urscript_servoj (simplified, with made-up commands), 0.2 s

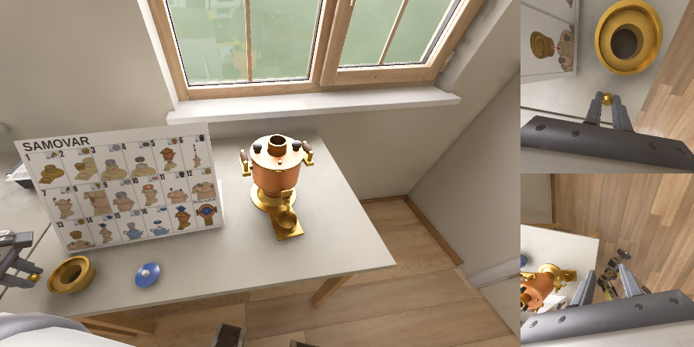R joints 0 125 17 119 -52 87 80, 319 -320 364, 0 0 -100, -73 -68 0, 42. L joints 86 120 -120 106 -97 57 -84, 151 561 37, 1 0 -100, -95 -32 -1, 18. Torso joints 399. Base. Head 11 46. Camera 119 15 523, 68 13 -72, 19 -98 0
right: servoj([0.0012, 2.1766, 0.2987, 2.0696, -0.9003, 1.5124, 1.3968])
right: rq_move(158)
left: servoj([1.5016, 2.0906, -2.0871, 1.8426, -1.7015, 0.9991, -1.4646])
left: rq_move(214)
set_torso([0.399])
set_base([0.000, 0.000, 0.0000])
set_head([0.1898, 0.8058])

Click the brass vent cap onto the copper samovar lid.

right: servoj([-0.0016, 2.1735, 0.2946, 2.0750, -0.9063, 1.5056, 1.3992])
left: servoj([1.5165, 2.1385, -1.9778, 1.9219, -1.7039, 1.1370, -1.4033])
left: rq_move(255)
set_torso([0.402])
set_base([0.000, 0.000, 0.0003])
